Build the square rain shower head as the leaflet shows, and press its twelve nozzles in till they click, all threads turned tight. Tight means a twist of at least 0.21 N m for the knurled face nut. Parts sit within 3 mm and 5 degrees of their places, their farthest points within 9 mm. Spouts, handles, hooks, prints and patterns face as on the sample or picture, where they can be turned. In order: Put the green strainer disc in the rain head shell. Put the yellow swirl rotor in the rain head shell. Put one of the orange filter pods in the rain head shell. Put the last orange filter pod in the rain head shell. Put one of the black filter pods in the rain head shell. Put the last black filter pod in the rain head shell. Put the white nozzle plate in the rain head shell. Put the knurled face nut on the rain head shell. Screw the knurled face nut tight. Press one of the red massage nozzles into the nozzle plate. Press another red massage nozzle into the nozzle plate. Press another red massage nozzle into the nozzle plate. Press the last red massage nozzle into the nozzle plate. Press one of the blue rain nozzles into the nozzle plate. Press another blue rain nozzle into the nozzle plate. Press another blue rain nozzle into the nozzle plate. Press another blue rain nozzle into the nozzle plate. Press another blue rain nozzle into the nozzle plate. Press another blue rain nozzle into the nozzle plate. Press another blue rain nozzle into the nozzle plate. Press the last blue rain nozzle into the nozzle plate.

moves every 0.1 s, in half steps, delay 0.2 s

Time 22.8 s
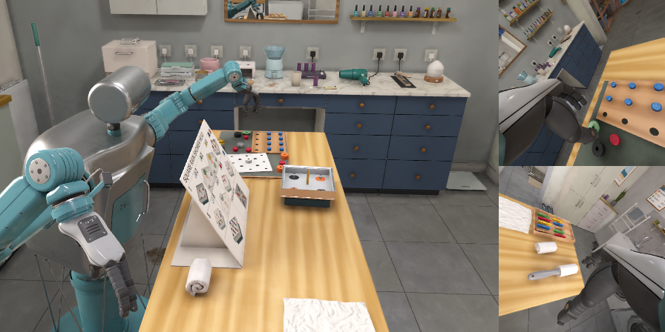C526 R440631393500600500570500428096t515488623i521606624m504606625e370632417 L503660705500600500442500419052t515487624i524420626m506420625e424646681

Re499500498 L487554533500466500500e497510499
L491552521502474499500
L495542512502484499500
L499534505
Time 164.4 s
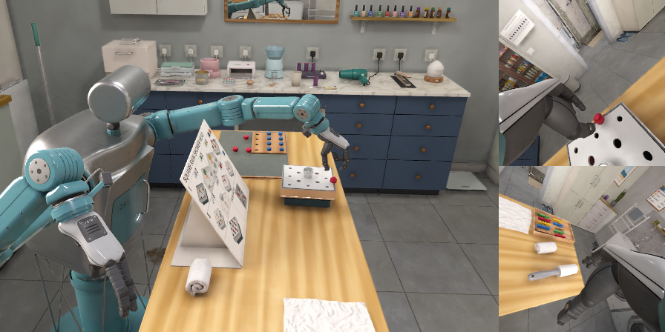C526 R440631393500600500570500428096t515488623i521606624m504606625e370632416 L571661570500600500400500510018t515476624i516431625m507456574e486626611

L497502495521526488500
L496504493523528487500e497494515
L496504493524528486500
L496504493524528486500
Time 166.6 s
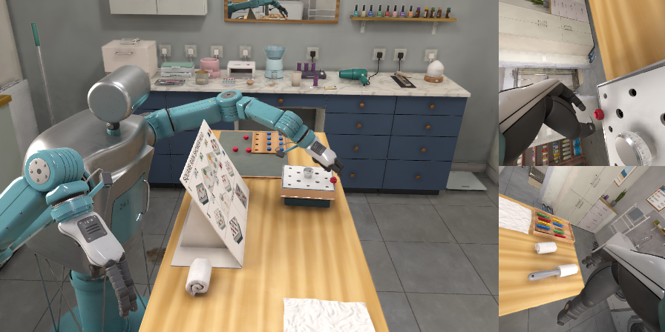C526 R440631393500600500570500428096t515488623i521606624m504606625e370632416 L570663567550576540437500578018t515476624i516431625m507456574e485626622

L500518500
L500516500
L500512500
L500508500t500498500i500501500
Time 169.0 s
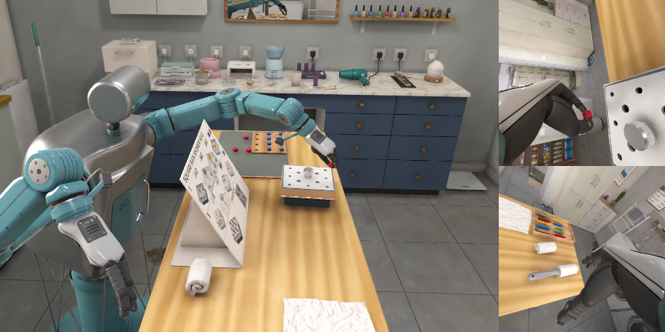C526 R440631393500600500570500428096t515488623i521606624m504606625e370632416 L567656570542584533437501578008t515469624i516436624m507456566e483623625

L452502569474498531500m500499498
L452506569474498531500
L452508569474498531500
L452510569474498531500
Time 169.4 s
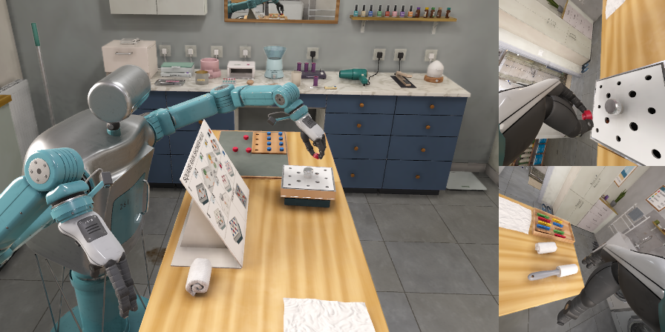C526 R440631393500600500570500428096t515488623i521606624m504606625e370632416 L556654584523596516435502576008t515469624i516436624m507456564e478625641

L453510568473498529500e467514551
L453510568475498528500e464518550
Re502502499 L452510569476498530500e466520545
L453514568474500531500e467524539
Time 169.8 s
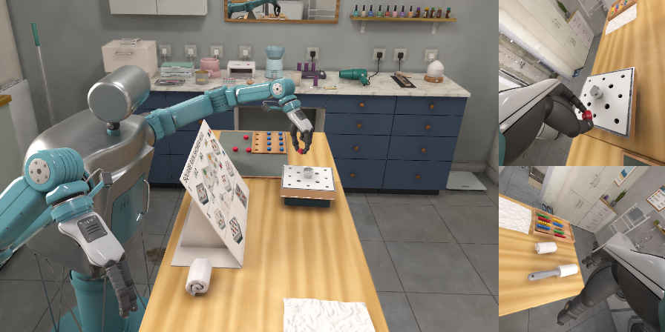C526 R440631393500600500570500428096t515488623i521606624m504606625e370632416 L545656597501600497434503575008t515469624i516436624m507455562e471629653

L451508567473500529500
L449512568474498531500
L452514566474498531500
L453518568476498530500
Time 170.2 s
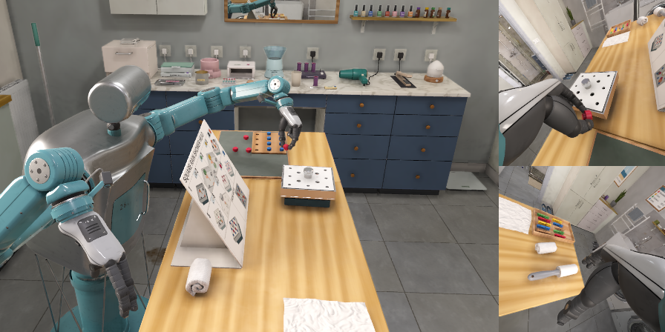C526 R440631393500600500570500428096t515488623i521606624m504606625e370632416 L533658611480595478432503574008t515469624i516436624m507455562e463634662

L453522568475498528500
L455530562473498529500
L457542559474500531500
L463552553476500530500
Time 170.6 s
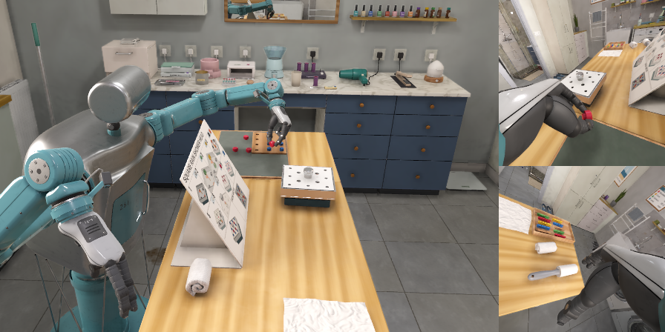C526 R440631393500600500570500428096t515488623i521606624m504606625e370632416 L522662625461583460431503572008t515469624i516436624m507455562e457638668

L475562537480500525500
L485570522485500518500
L493564508492500509500
L499550503
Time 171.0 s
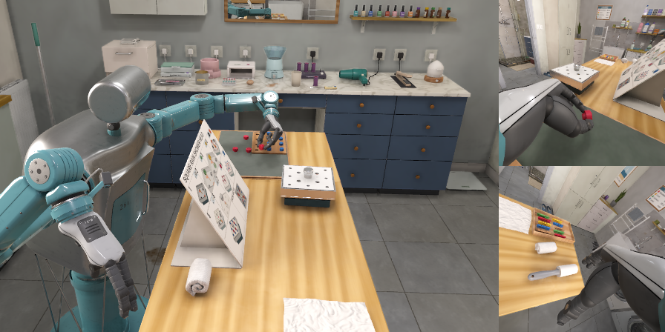C526 R440631393500600500570500428096t515488623i521606624m504606625e370632416 L514671635446565446430501571008t515469624i516436624m507455562e455643670

L500530500
L500516500
hold
L502502499
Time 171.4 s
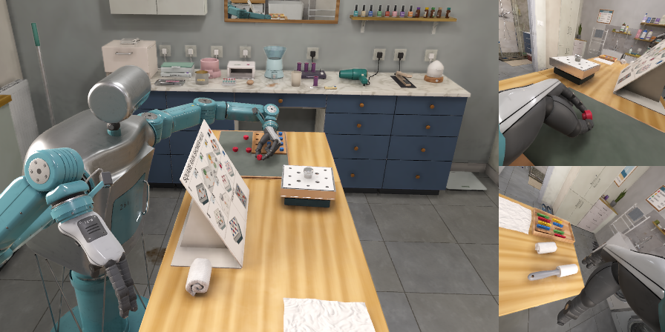C526 R440631393500600500570500428096t515488623i521606624m504606625e370632416 L513682636444560443430501571008t515469624i516436624m507455562e456647668

hold
hold
hold
L500506500
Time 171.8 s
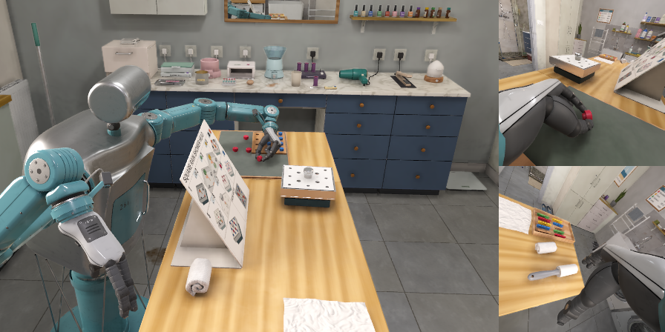C526 R440631393500600500570500428096t515488623i521606624m504606625e370632416 L513683636444560444430501571008t515469624i516436624m507455562e456647668

L500512500
L500514500
L500512500
L500508500
L500506500t501494499i500506499e502494499
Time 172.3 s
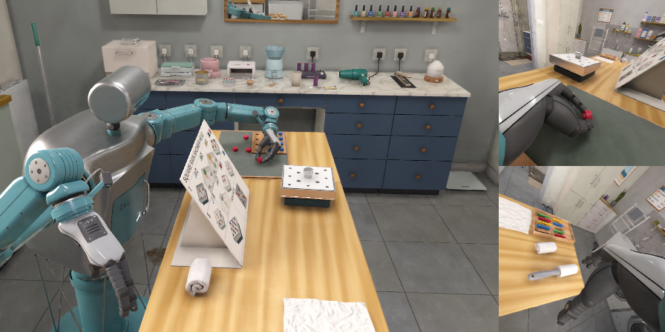C526 R440631393500600500570500428096t515488623i521606624m504606625e370632416 L513685636444561444430501571008t515469624i516436624m507455562e457648668

Lt500498500i500502500
Lt500501500i500499500
Li500499500
Lt499502500i500498500
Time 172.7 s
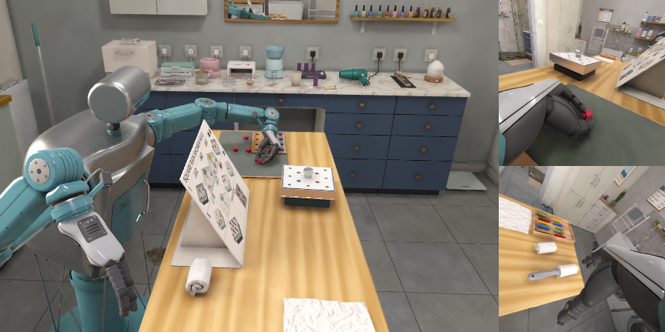C526 R440631393500600500570500428096t515488623i521606624m504606625e370632416 L513686636444560444430501571009t516469624i515435625m507455562e457647668

Lt499502500i500498500
Lt500502500
L500494500t500503500m500501503
L500488500t500503500i500499500m500501506
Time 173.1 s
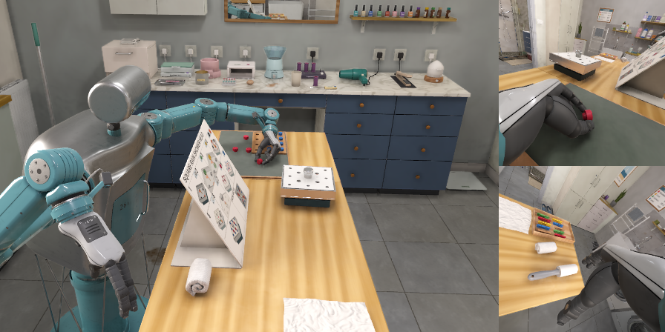C526 R440631393500600500570500428096t515488623i521606624m504606625e370632416 L513686636444561444430501571012t515471624i516433625m507455562e457647668

L499488498504500495500t500503500i500498500
L499492498510500490500m500500506
L498490497518500483500m499500506
L496488498522500478500t500501500
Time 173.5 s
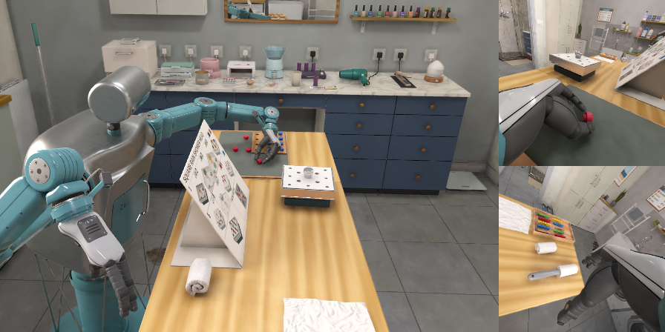C526 R440631393500600500570500428096t515488623i521606624m504606625e370632416 L513685636445562444430501571015t515475624i516432625m507456567e456646668

L495488496525500474500
L495488496526500474500m500500502
L497486495526500474500
L497488495525500474500
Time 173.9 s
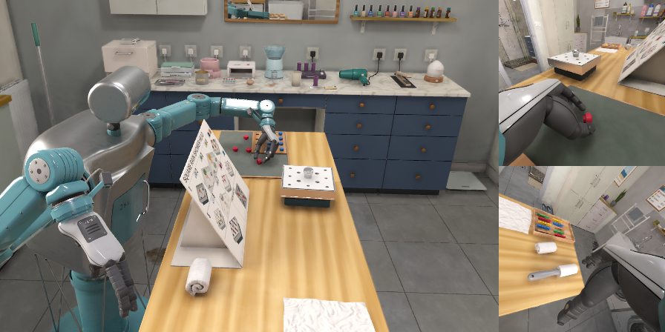C526 R440631393500600500570500428096t515488623i521606624m504606625e370632416 L513683636455577455430501571017t515476624i516430625m506456573e449643673

L495490496525500474500
L495494496526500474500
L495494496525500472500
L494496494525500472500
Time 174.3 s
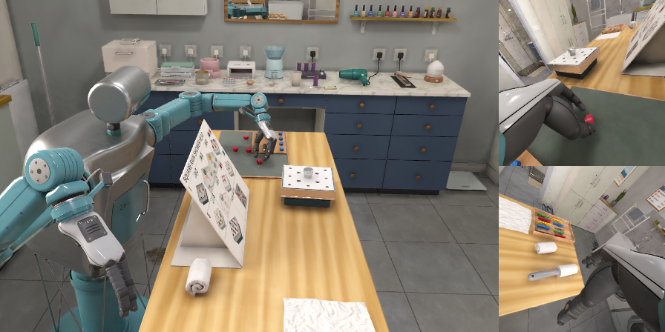C526 R440631393500600500570500428096t515488623i521606624m504606625e370632416 L513681635471591471430500571017t515476624i516430625m506457574e441642677

L494498494526500474500
L495500496525500474500
L495500496525500474500
L495500496526500474500
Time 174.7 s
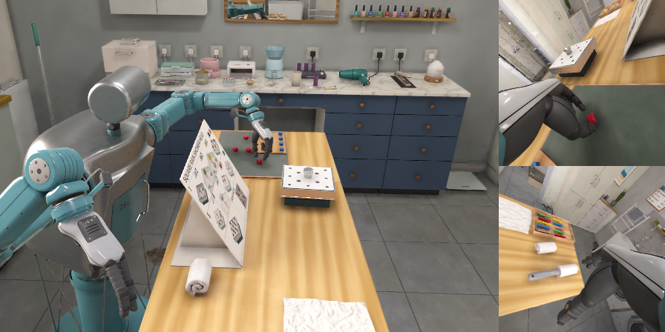C526 R440631393500600500570500428096t515488623i521606624m504606625e370632416 L513681635491599490430501572017t515476624i516430625m506457574e434641679

L494500494526500474500
L494502494526500474500
L494502497526500474500
L495502496526500474500
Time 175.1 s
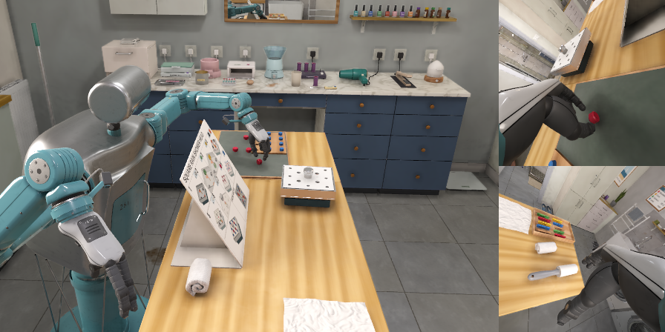C526 R440631393500600500570500428096t515488623i521606624m504606625e370632416 L512681635510599509430500572017t515476624i516430625m506457574e429641681

L495502496525500474500
L495504496525500474500
L495504496526500474500
L495504496526500474500e492510502
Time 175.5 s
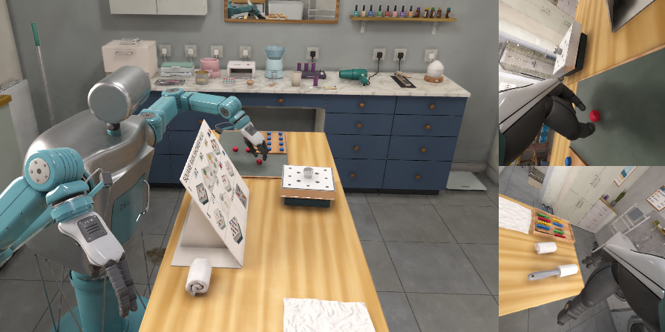C526 R440631393500600500570500428096t515488623i521606624m504606625e370632416 L512681635529592528430500572017t515476624i516430625m506457574e424640681

L496502498522500478500
L499500498518500483500
L499502498510500490500
hold
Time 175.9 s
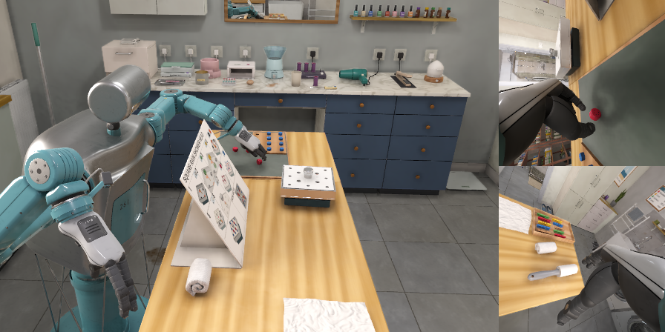C526 R440631393500600500570500428096t515488623i521606624m504606625e370632416 L512681634545578543430501572017t515476624i516430625m506457574e422641682

hold
hold
L502508499
L502516496
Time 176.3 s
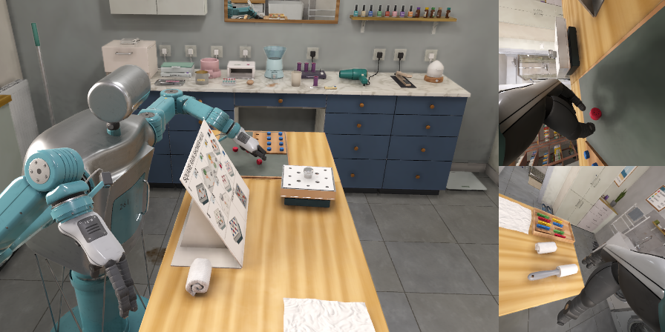C526 R440631393500600500570500428096t515488623i521606624m504606625e370632416 L512681634548574547430501572017t515476624i516430625m506457574e422641682

L502520496
L499518498
L500516500
L500512500t500498500
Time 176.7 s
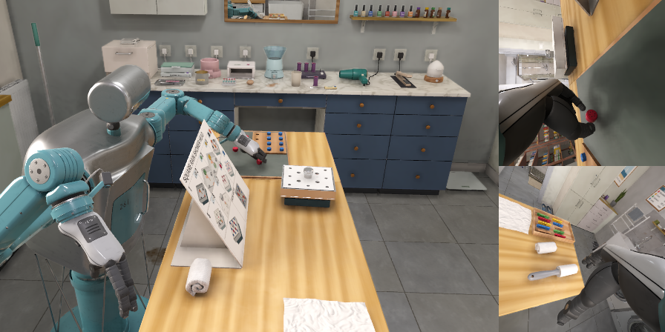C526 R440631393500600500570500428096t515488623i521606624m504606625e370632416 L512684634548574547430501572017t515476624i516430625m506457574e423641682

Lt500496500i499503500
hold
Lt500496500
Lt500497500i500503500
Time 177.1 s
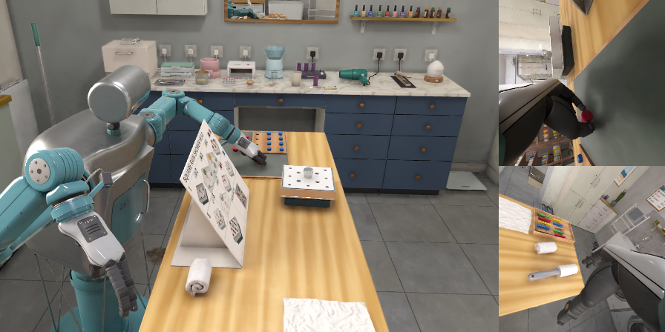C526 R440631393500600500570500428096t515488623i521606624m504606625e370632416 L512686634548574546430501572014t515474624i515431625m506457574e423641682

Lt500497500i500504500
Lt500497500
Lt500497500i500501500
Lt500498499i500502499
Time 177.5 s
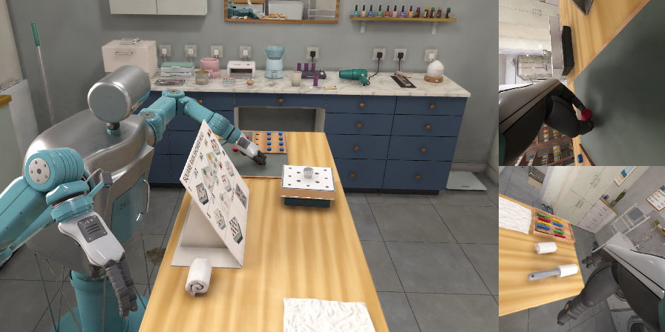C526 R440631393500600500570500428096t515488623i521606624m504606625e370632416 L512686634548574546430501572009t515470624i515435625m506457574e423641682

Lt500495498i501506498m500500497
Li501507498
L500494500t500494499m500500497
L500490500499502503500t501494499m500500497
L501488502493500508500m500500497
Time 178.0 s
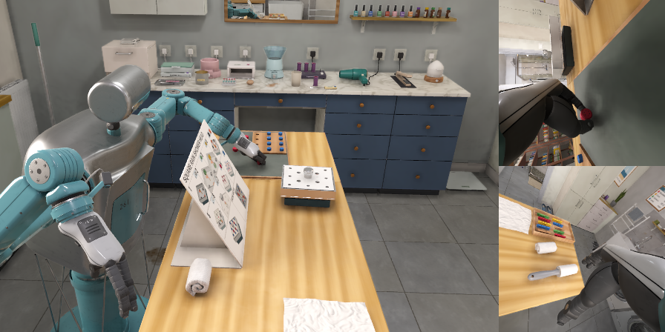C526 R440631393500600500570500428096t515488623i521606624m504606625e370632416 L512686634548574546430501572008t515469624i515436624m506456572e423641682

L502490503486500512500m500500497
L504492502481500520500m500500497
L505492504477500525500i501505499m500500497
L505490504474500526500t501494498m500500497
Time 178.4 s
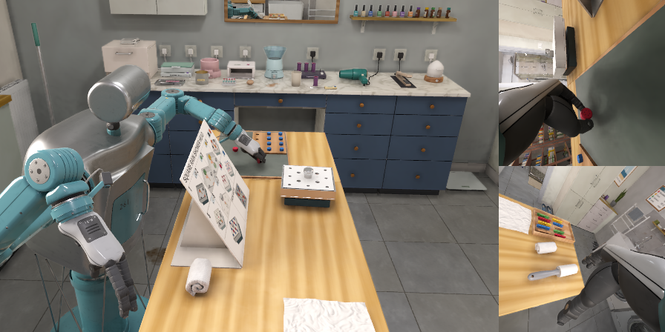C526 R440631393500600500570500428096t515488623i521606624m504606625e370632416 L512684634545579543431500572006t515468624i515437624m506456569e423641682

L505490504472500527500m500500497
L505492504472500527500i500506499
L505492504474500526500t500494499m500499498
L505494504474500526500
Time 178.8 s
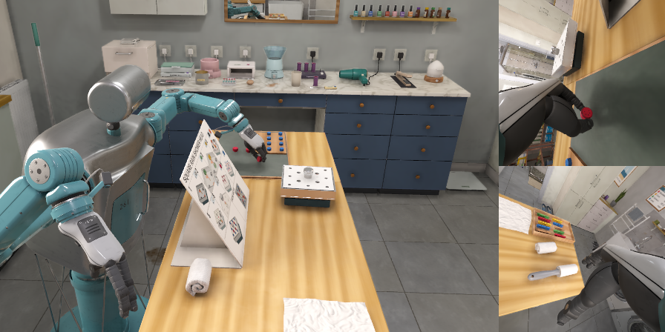C526 R440631393500600500570500428096t515488623i521606624m504606625e370632416 L512683634528592527431500572006t516468623i516437625m506456565e425641681

L505494504472500527500t500493498i501508498
L505496504472500527500
L505498504474500526500t501491498i502509498
L505502504474500526500
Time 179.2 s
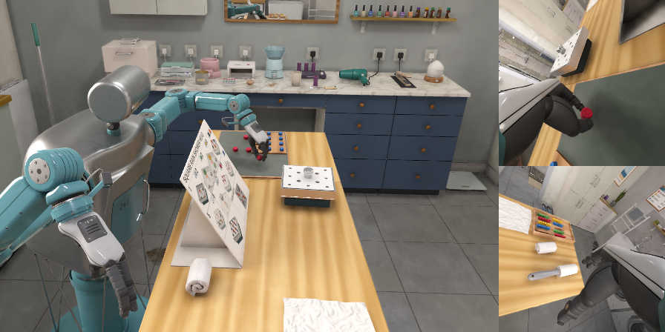C526 R440631393500600500570500428096t515488623i521606624m504606625e370632416 L513681634509599508430501572006t515468624i515437625m506455563e429641681

L506502506475498528500
L506502506475500528500
L505504504474500526500
L505506504474500526500
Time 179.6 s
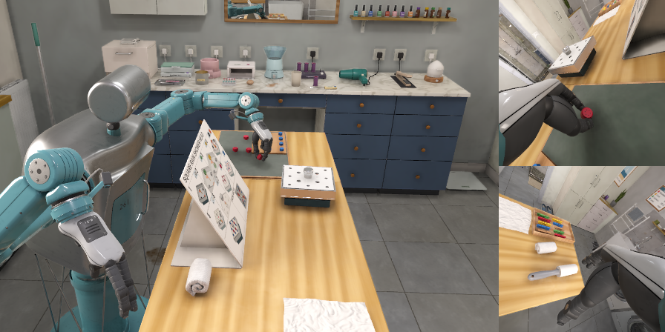C526 R440631393500600500570500428096t515488623i521606624m504606625e370632416 L513681635489599488430501571006t515468624i516437625m506455563e435641679

L505508504474500526500
L505508504474500526500
L505510504475500528500
L505510504475500528500
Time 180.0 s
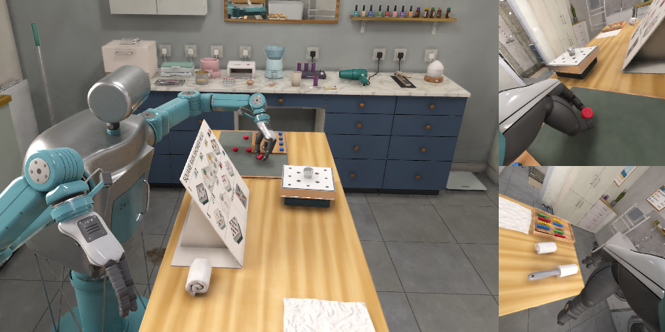C526 R440631393500600500570500428096t515488623i521606624m504606625e370632416 L513682635470590469430501571006t515468624i516437625m506455563e442642676

L505510504475500526500
L502510503480500521500
L502508503484500516500
L501508502490500510500
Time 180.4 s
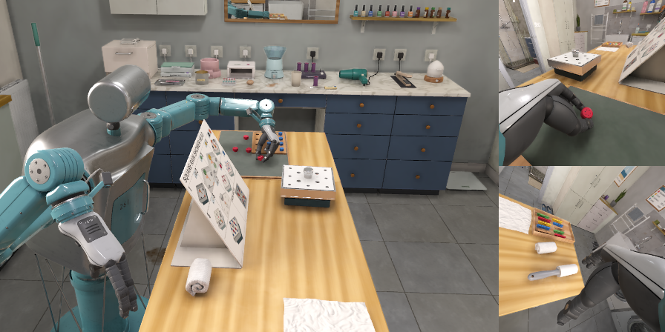C526 R440631393500600500570500428096t515488623i521606624m504606625e370632416 L513683635453575453430501571006t515468624i516437625m506455563e450644672

L502508499
L500508500
L500508500t501493498i500506498
Lt500498499i500502499
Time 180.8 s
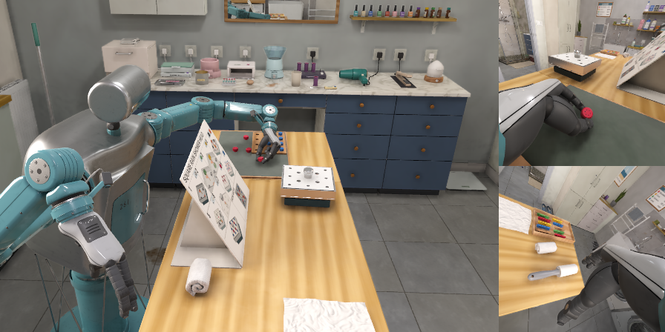C526 R440631393500600500570500428096t515488623i521606624m504606625e370632416 L514685635448567447430501571006t515468624i516437625m506455563e454646670

Lt500501500i500499500
Lt500501500
Lt500502500i500498500
Lt500502500i500498500
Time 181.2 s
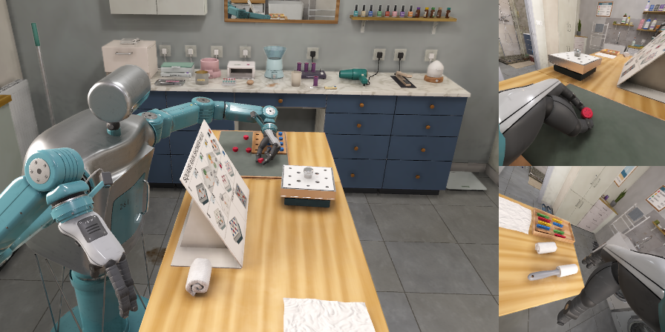C526 R440631393500600500570500428096t515488623i521606624m504606625e370632416 L513686635448567447430501571007t515469624i516436625m506455563e454646670

L500498500t500506500i500494500m500500502
L500492500t500506500i500496500m500501506
L500484500m500500506
L500474500i499499500m500500506
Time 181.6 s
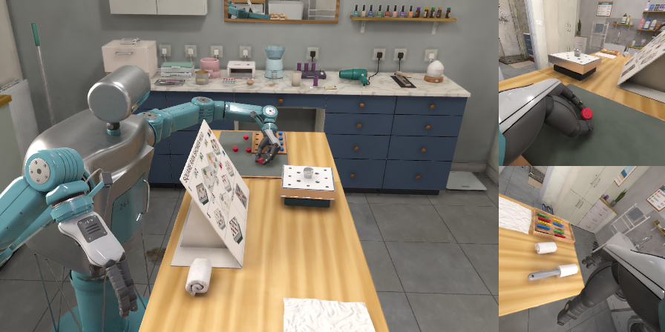C526 R440631393500600500570500428096t515488623i521606624m504606625e370632416 L514686635448567447430501571012t515471624i516433625m506455563e454646670

L500468500m500500506
L497474499507498496500m500501504
L497482499515496489500m500500503
L496482498521496481500
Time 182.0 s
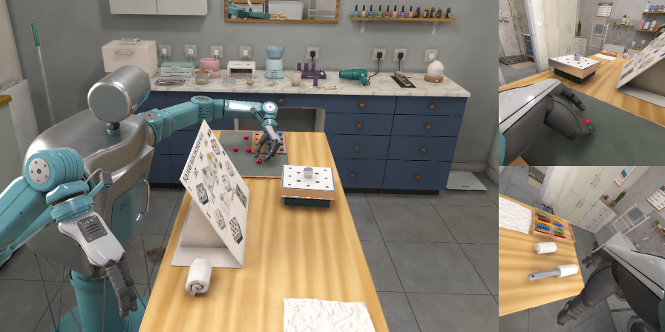C526 R440631393500600500570500428096t515488623i521606624m504606625e370632416 L514681635448567447430501571017t515476624i515430625m506456571e453645670

L496480498525494479500m500500501
L495480496527492478500
L495480496527492475500
L495482496527492475500
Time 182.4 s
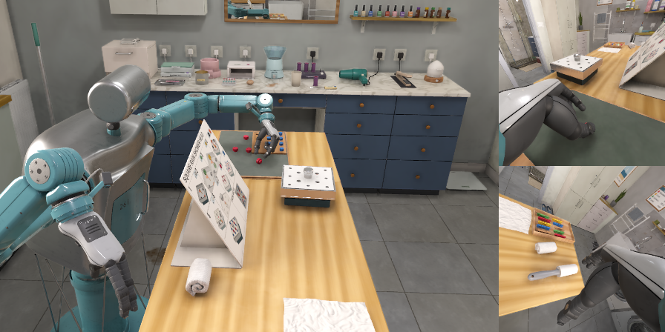C526 R440631393500600500570500428096t515488623i521606624m504606625e370632416 L513677635458579456427499569017t515476624i515430625m506456574e447642674

L495482496527492475500
L495482496528494477500
L495482496528494477500
L497482495527492475500
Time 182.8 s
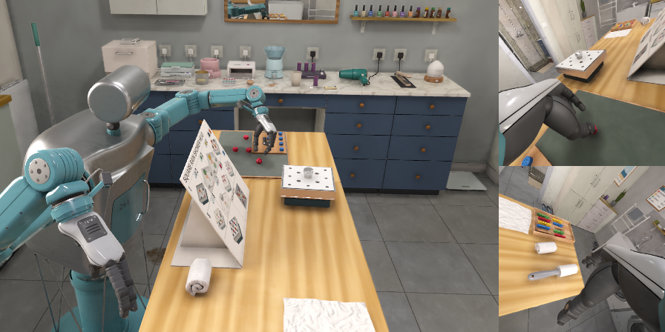C526 R440631393500600500570500428096t515488623i521606624m504606625e370632416 L513674635476593472423499564017t515476624i515430625m506457574e439641678

L495482496526492476500
L495484496521494481500e485504506
L498490497517496486500e493506504
L499496498509498492500
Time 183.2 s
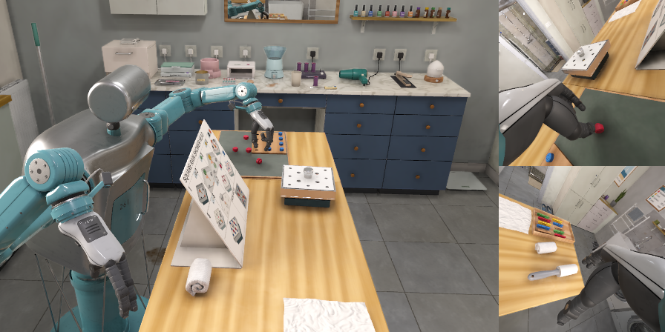C526 R440631393500600500570500428096t515488623i521606624m504606625e370632416 L513670635494599491420500560017t515476624i515430625m506457574e433640680

hold
L500500500500500500500
hold
hold
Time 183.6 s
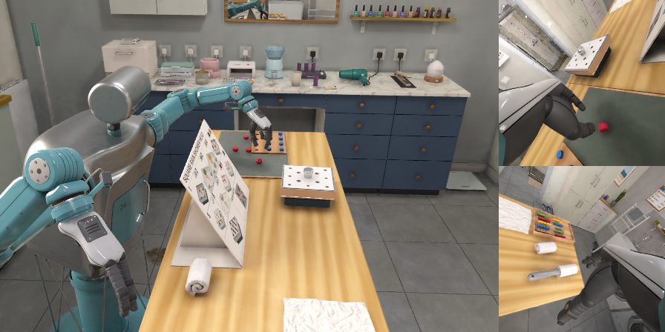C526 R440631393500600500570500428096t515488623i521606624m504606625e370632416 L513669635501600499419501558017t515476624i515430625m506457574e432640680

L498504501496494500500
L498506504488484500500
L499508505481476499500
L499508505478474498500
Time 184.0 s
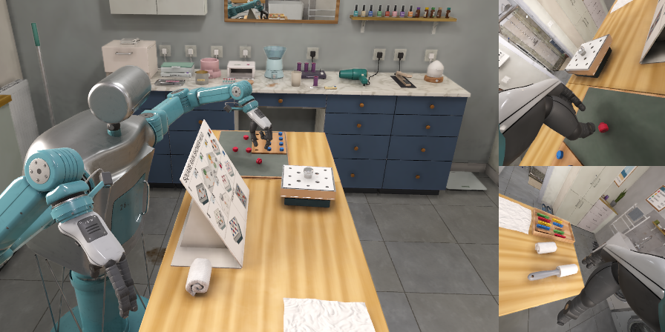C526 R440631393500600500570500428096t515488623i521606624m504606625e370632416 L513669634501600498418502557017t515476624i515430625m506457574e431640680

L499510505478472498500
L499510505477470499500e469510506
L498510504477470499500
L498510504476470498500
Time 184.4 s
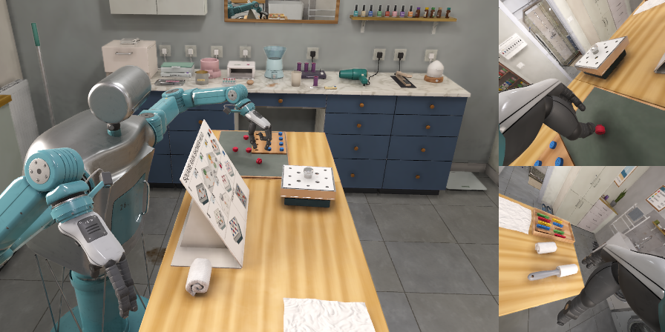C526 R440631393500600500570500428096t515488623i521606624m504606625e370632416 L513671635503599484409509540017t515476624i515430625m506457574e425641681

L496512505477470499500
L497512506478470498500
L497512506478470498500
L498510504477470499500
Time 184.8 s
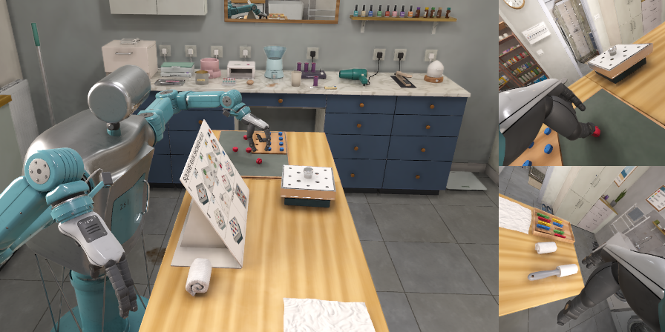C526 R440631393500600500570500428096t515488623i521606624m504606625e370632416 L512673635509594468402515516017t515476624i515430625m506457574e418642682

L498510504477470499500
L498512504477470499500
L496512505476470498500
L496512505478470498500
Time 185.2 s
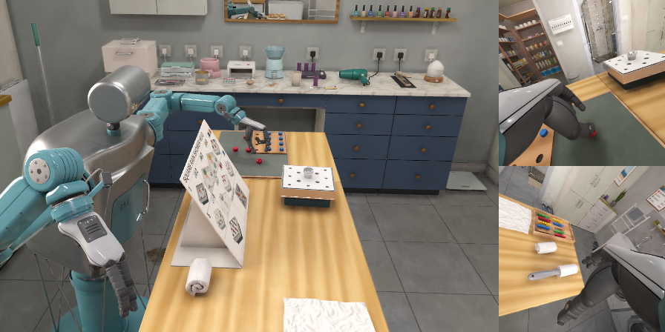C526 R440631393500600500570500428096t515488623i521606624m504606625e370632416 L512675636518588456402516492017t515476624i515430625m506457574e412642682

L495512503478470498500e478514498
L497512502477470499500
L497512502477470499500
L497512502477470499500
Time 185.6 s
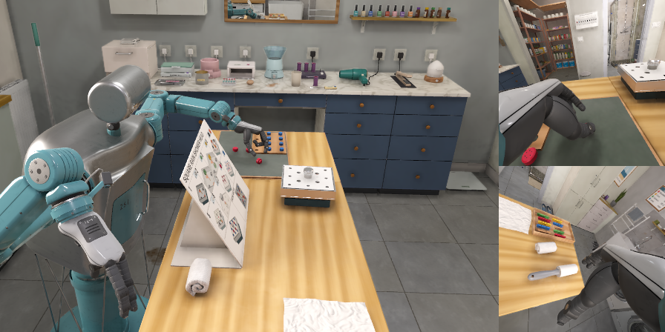C526 R440631393500600500570500428096t515488623i521606624m504606625e370632416 L512677636530580448406514468017t515476624i515430625m506457574e407643682

L497512502477470499500
L497512502477472499500
L497510502480476497500
L497508502486480499500
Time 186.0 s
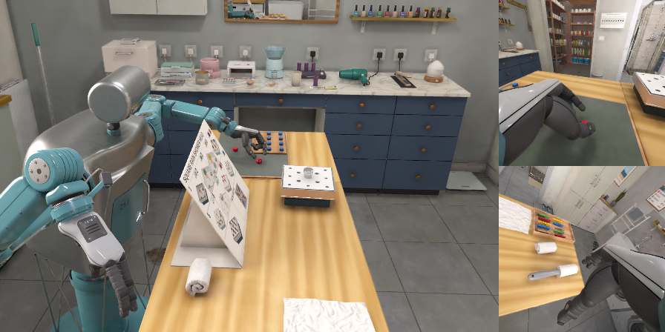C526 R440631393500600500570500428096t515488623i521606624m504606625e370632416 L511679637542570443416507446017t515476624i515430625m506457574e404648682

L497514499491488500500
L500522500
L500524500
L500522500
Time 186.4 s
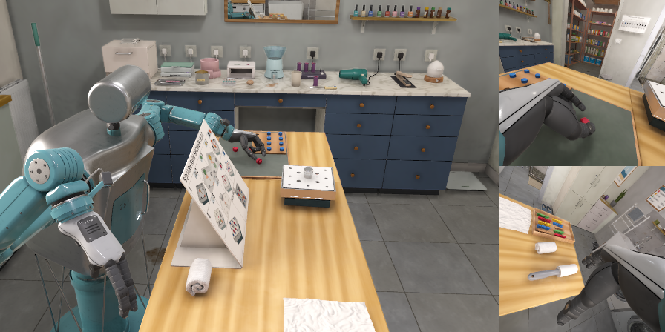C526 R440631393500600500570500428096t515488623i521606624m504606625e370632416 L511681637551563442425501434017t515476624i515430625m506457574e402652681

L500516500
L500512500t500498500i500502500
Lt500496500i500504500
Li500504500
